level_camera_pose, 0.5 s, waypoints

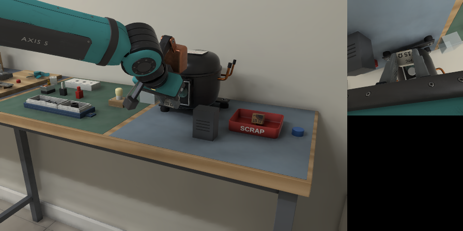R -10 264 764, 26 71 65, -87 -12 48, 29. Camera 345, 0 37 93, 100 0 0
R497566441526571565413488548029

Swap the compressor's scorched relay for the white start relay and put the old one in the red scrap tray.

R501567449532567567410500543000
